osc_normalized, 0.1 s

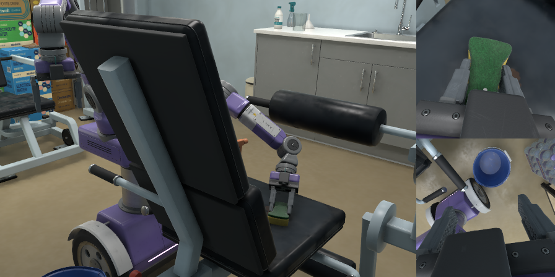R 246 -473 948, 1 0 -100, -40 -92 0, 94. L 670 14 585, 31 -66 -68, -90 -43 0, 46. Camera 1269 -1045 1257, -61 71 -34, 76 66 2

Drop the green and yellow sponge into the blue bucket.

[0.000, 0.000, 0.000, 0.000, 0.000, 0.000, -1.00, 0.058, 0.081, 0.002, 0.004, -0.001, 0.074, 0.11]
